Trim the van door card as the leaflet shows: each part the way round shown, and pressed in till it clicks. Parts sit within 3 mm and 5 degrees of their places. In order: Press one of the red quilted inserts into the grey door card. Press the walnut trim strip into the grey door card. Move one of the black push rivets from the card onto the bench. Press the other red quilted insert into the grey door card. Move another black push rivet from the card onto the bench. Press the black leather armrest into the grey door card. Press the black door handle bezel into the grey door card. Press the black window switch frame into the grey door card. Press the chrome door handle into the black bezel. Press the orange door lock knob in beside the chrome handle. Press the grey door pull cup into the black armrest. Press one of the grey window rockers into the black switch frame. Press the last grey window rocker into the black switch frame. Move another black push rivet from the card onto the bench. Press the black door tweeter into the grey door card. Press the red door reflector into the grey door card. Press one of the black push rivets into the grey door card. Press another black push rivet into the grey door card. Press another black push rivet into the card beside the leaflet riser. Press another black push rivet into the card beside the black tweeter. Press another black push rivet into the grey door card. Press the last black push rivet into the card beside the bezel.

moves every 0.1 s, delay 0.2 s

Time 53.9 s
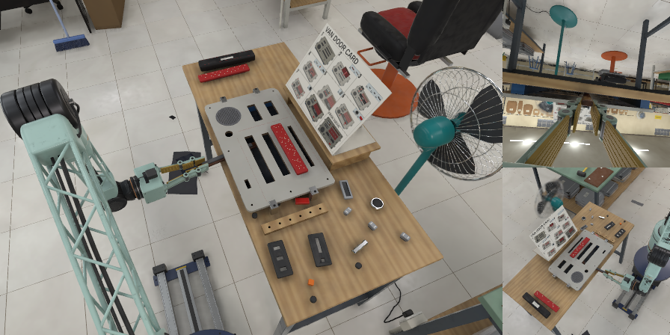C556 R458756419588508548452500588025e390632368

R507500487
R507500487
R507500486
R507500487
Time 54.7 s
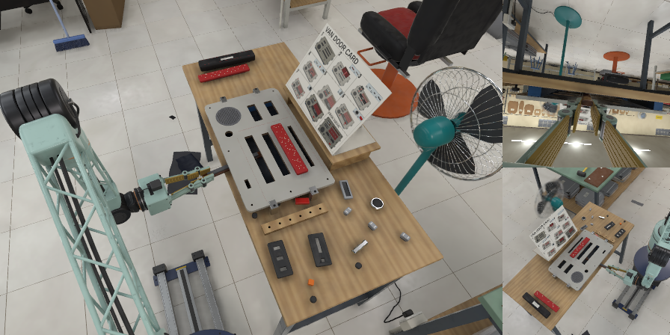C556 R464756407588508548452500588025e389631368

R507500486
R507500486
R507500488
R504500492
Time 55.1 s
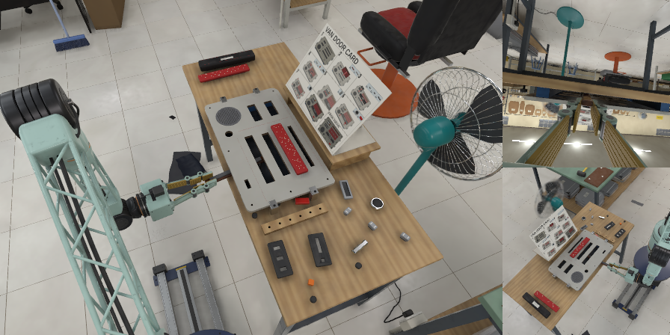C556 R467756401587508548452500588025e389632368

hold
hold
hold
hold
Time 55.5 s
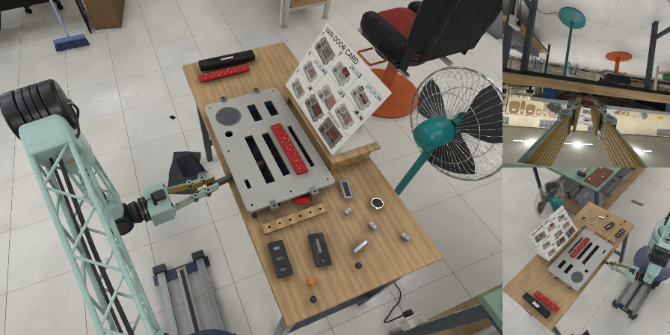C556 R469756398588508547453500588025e389632368

R499500510500502500500
R499500519500505500500
R505500522500507500500
R510500521500505500500
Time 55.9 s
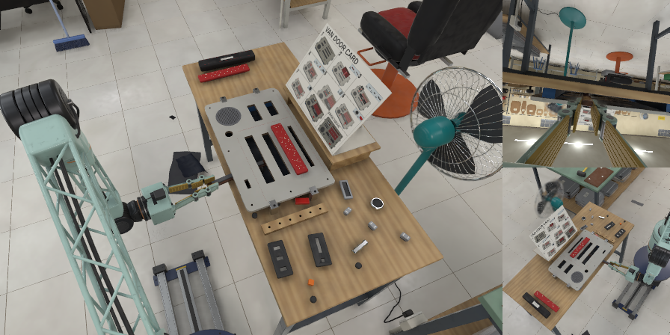C556 R469756401589508545455500589025e391631369

R514500520501502500500
R515499519501502500500
R514499517500502500500
R512500515500503500500
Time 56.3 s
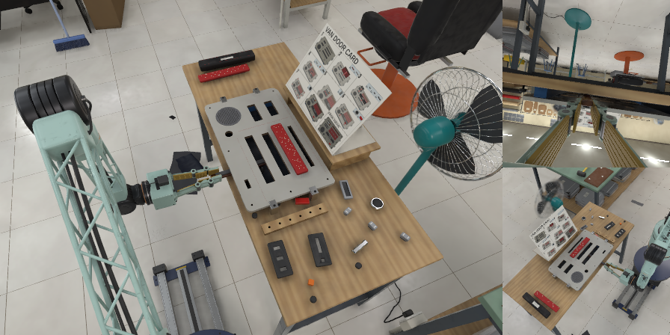C556 R473756410593508536464500593025e399632373

R504500515
R498500516
R493500516
R493500516
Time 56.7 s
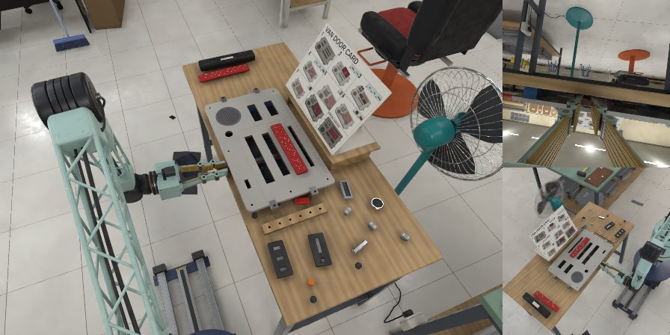C556 R477756417595508532468500595025e403632376

R493500517
R494500517
R494499517
R494499517
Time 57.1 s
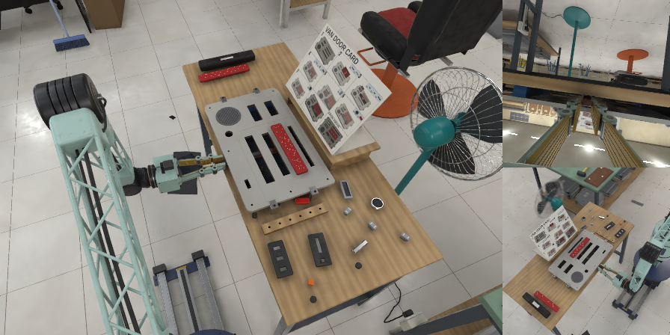C556 R473756425595508531468500595025e403634376

R494500516
R493500516
R493500517
R493500517
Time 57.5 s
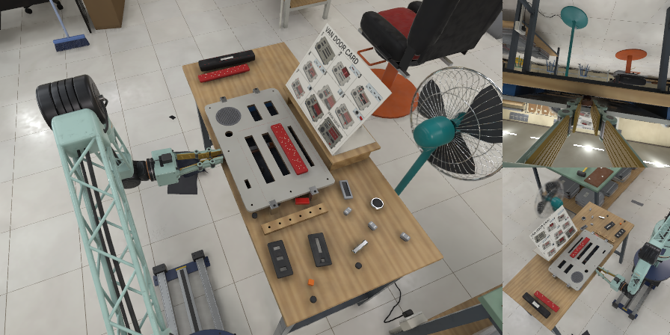C556 R471756432595508532468500595025e403635377

R494500517
R494500516
R494500517
R494500517
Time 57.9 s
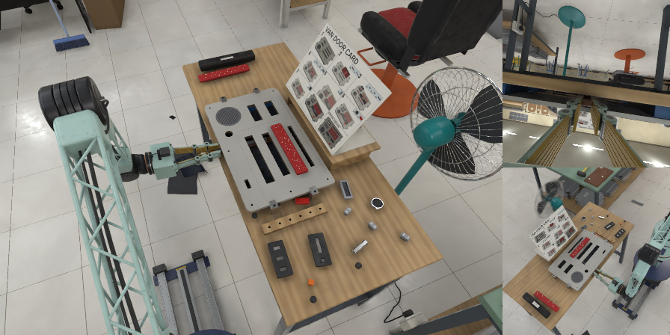C556 R468756440595508531468500595025e403637378

R494500517
R493500516
R493500516
R494499517
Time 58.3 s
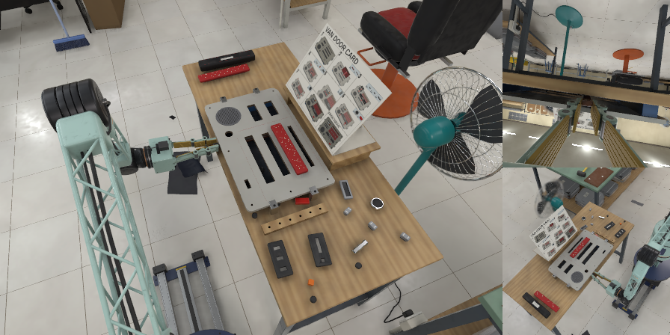C556 R465756446595508531468500595025e403640379

R494500517
R494500516
R494500517
R494500517
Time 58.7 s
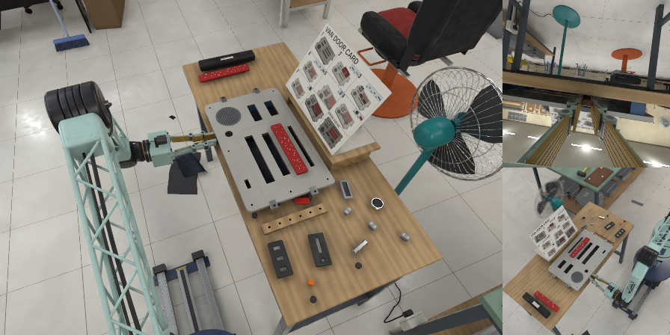C556 R462756454595508531468500595025e403643380

R494500516
R494499515
R496499510
hold
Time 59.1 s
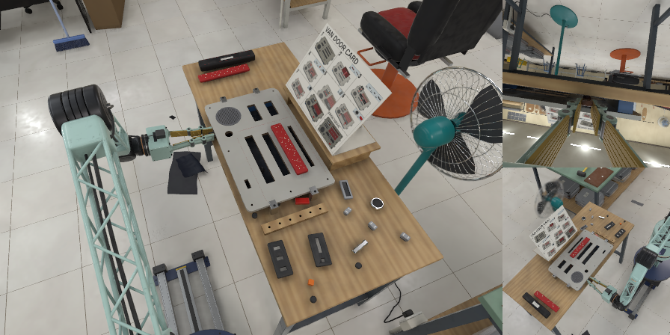C556 R459756462595508532468500595025e402646381

hold
hold
hold
R499501498
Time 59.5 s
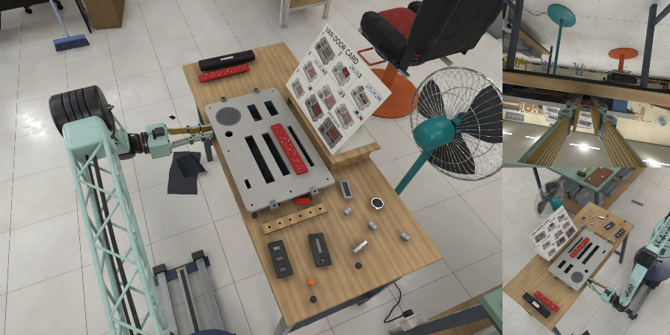C556 R459755463594508533467500594025e402646381

R490501493
R478500487
R465499483
R456499482
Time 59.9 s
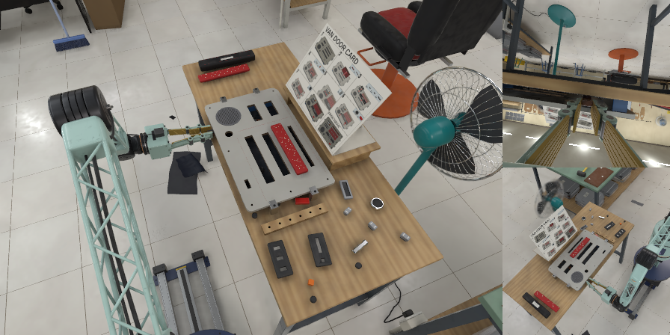C556 R456756461594508533467500594025e399646379

R451499481
R450499481
R451499480500500499500
R451500480
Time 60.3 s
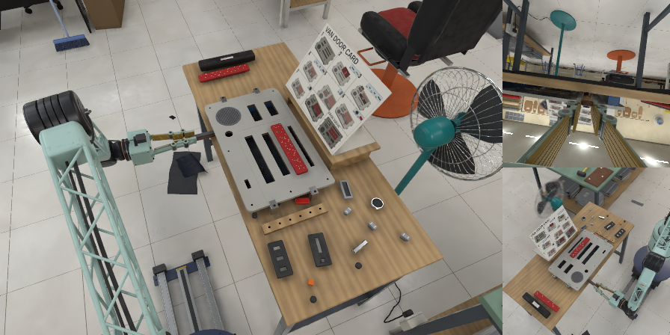C556 R437755452594508533466500594025e385646372

R452500478
R454500476500500500500
R460500469
R469500461500500500500
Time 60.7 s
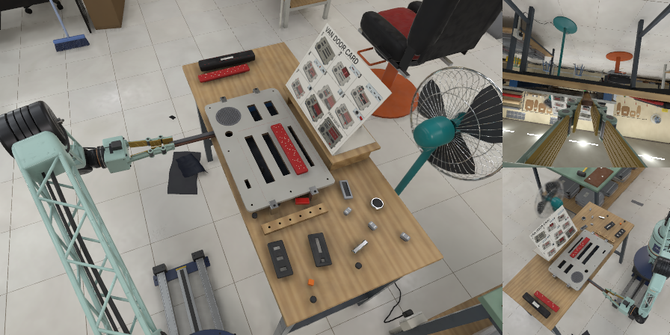C556 R416755443594507534466500594025e371648363

R486499454500500500500
R501499450
R512499449500502500500
R517500449499503500500
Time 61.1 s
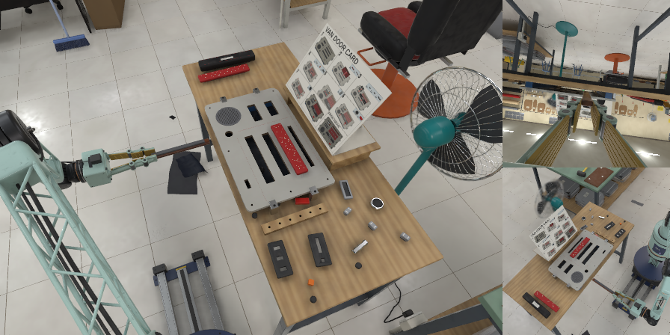C556 R405755425592507538462500593025e361642353

R520500450
R520500451
R520500451500504500500
R521499451
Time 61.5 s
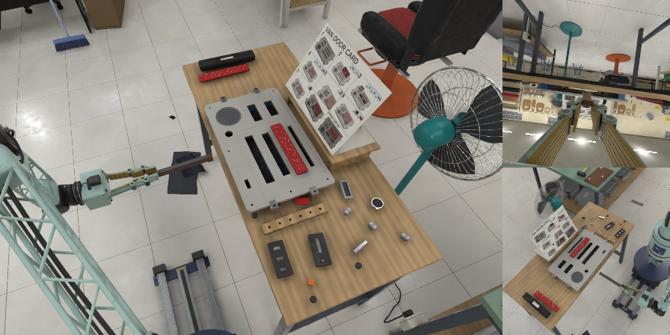C556 R413755403592507539461500592025e357635346

R520499450500503500500
R520500450
R519500450
R520500451
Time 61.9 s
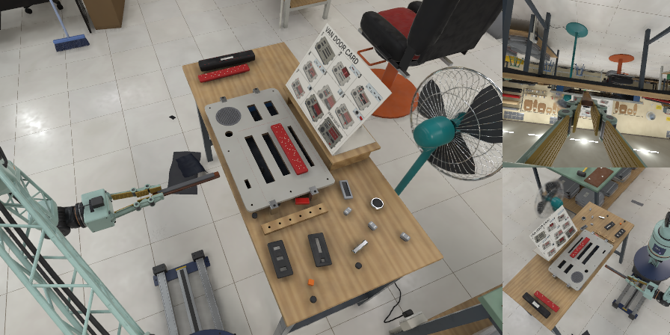C556 R422755381591507540460500592025e353632338

R521500450
R521500452499503500500
R521500458
R522500466
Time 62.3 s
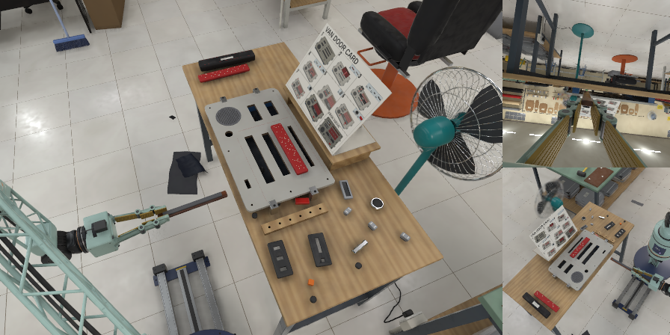C556 R431755360591507540460500592025e346632330

R521500480
R518500492
R511501498
hold
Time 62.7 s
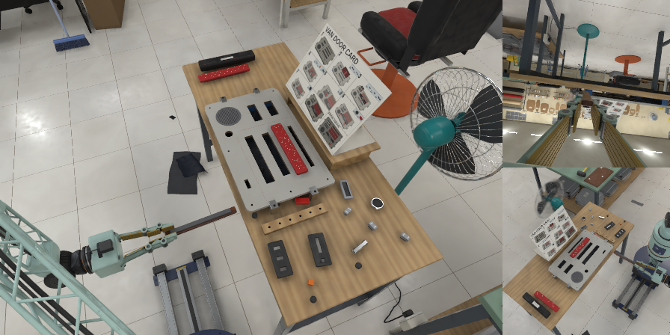C556 R439755348592507539461500592025e344633329

R500500500
hold
R501500500
R508499502
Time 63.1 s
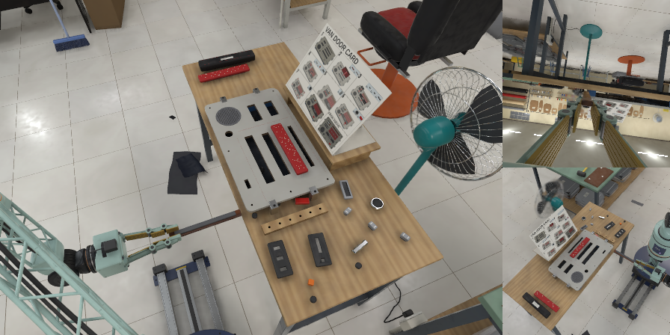C556 R441755348592507537463500593025e345633330

R515499505
R519500506
R519500506
R519499507
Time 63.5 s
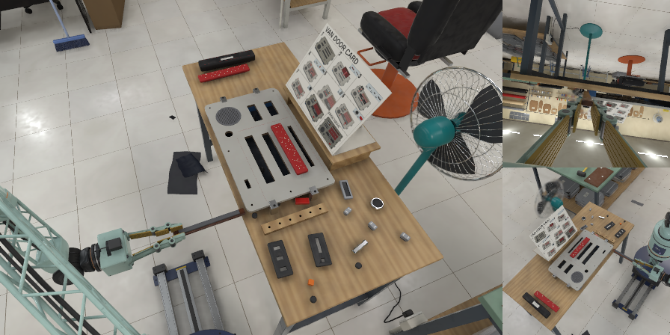C556 R447755349593507537463500593025e348634335

R519499508
R519500508
R518500508
R518500508
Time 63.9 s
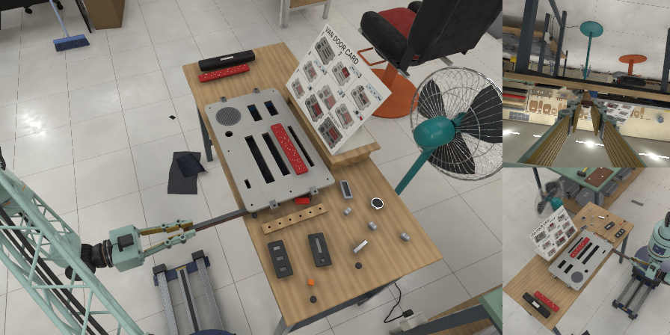C556 R455755353593508537463500593025e355635343

R518500508
R518500508
R518500508
R519500507
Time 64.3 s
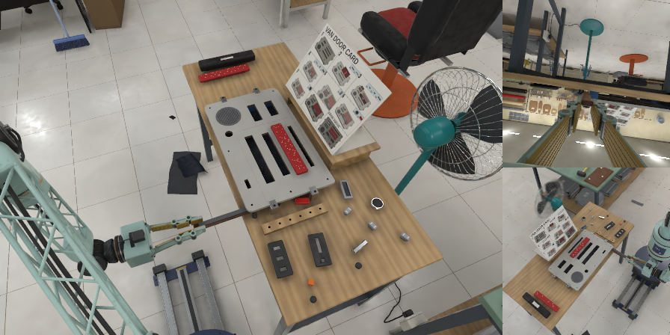C556 R463755357593507537463500593025e362636350

R519499507
R518499507
R515500506
R509501504
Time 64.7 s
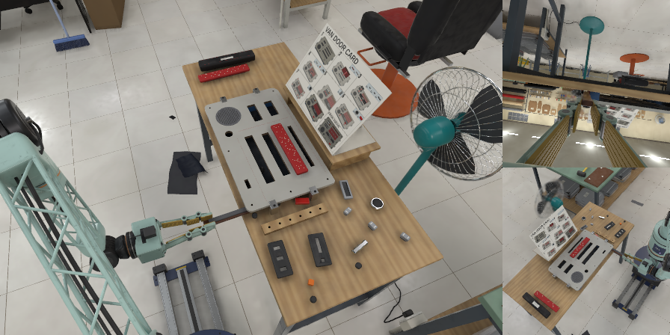C556 R471755360593508537463500593025e370636358

hold
hold
hold
hold
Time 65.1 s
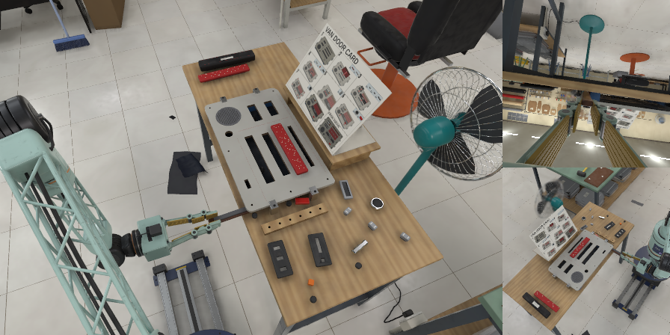C556 R474755361592507537463500593025e373637360

hold
hold
R506501502
R512502504
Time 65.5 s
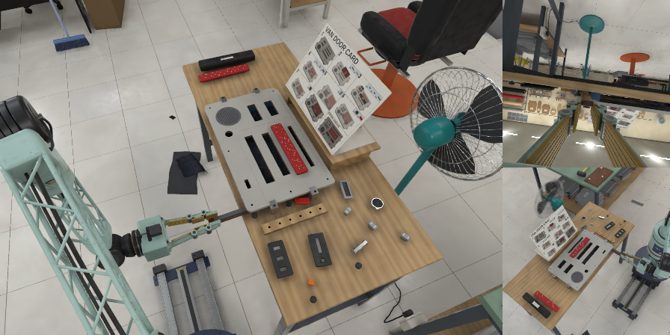C556 R474755361592507537463500593025e373637360

R515503506
R514502505
R515501506
R514500505
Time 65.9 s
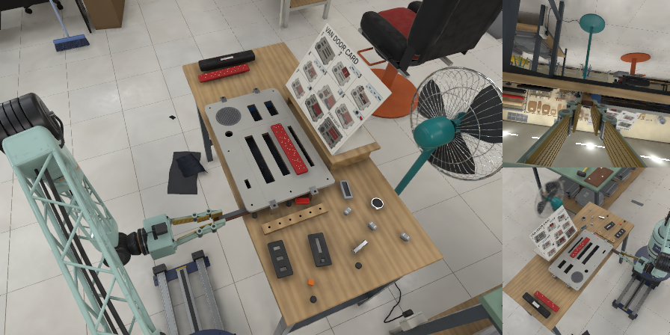C556 R480756363593507537463500593025e379639365

R513500505
R511500505
R507500505500503500500
R501500505500506500500
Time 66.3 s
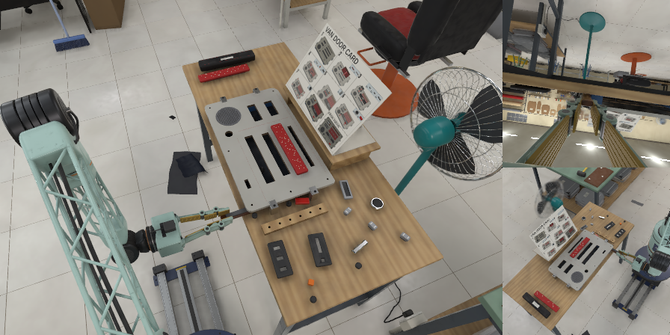C556 R485756365593507537463500593025e386639370

R498500505500507500500
R498500506501506500500
R499500504501503501500
R500500501
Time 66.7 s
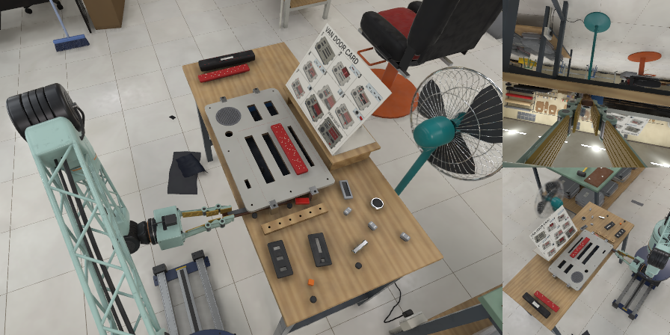C556 R485756368596507527473500596025e390636371

R500500500500498500500
hold
R499500500
R499499498500497500500
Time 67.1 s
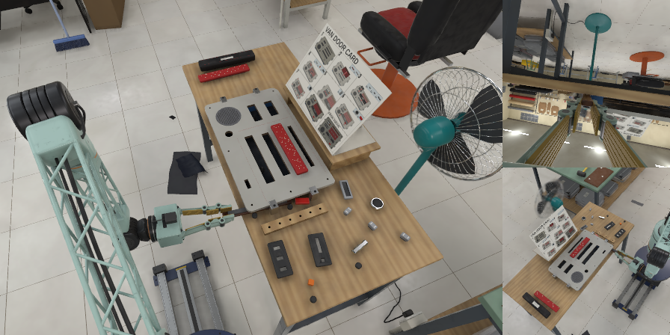C556 R485756368596508527473500596025e390635371

R500499496500494500500
R501499495500493499500
R503500497500494499500
R508500500
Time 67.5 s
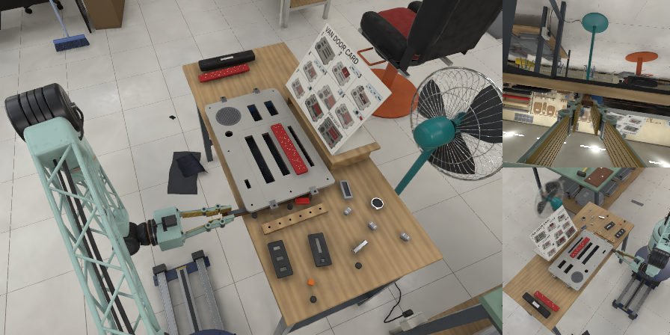C556 R486756366593508535465500594025e387638370

R512500503500500500500
R513500505500500500500
R512499505
R513500505
